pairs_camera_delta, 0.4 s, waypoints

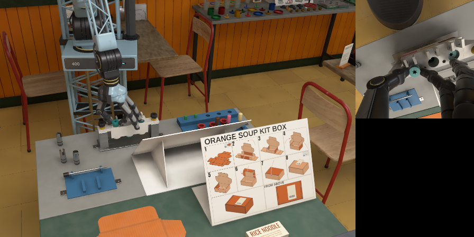R -261 9 1543, -1 83 56, 100 4 -5, 23, tips 0 -24 175, 30 94 176, 0 22 178, -30 95 176. Base. Camera 1786, 3 -83 -55

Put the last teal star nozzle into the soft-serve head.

position x=+0 y=+0 z=+0 rotation rx=+0.0 ry=+0.0 rz=+0.0 grip=+1 thumb thumb_x=+0 thumb_y=-1 thumb_z=+0 index index_x=+0 index_y=+0 index_z=+0 middle middle_x=+0 middle_y=+0 middle_z=-1 ring ring_x=+0 ring_y=+0 ring_z=-1 | base forward=+0 left=+0 turn_left=+0.0
